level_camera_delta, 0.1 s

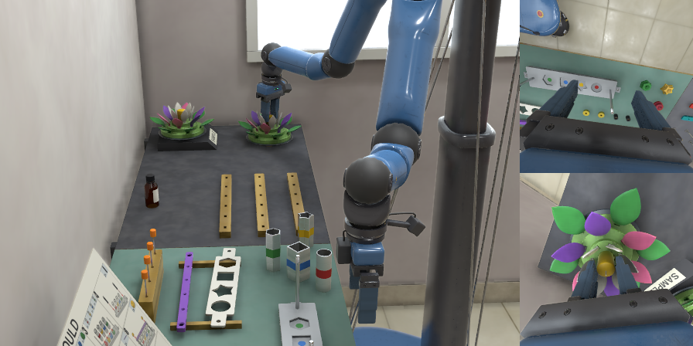R 22 823 2365, -5 100 7, -69 1 -72, 34. L 166 700 1052, 0 100 0, 2 0 -100, 94. Base. Camera 1729, -1 40 92, 100 1 0

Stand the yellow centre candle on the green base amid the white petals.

R501492499 L500500500 B500500500
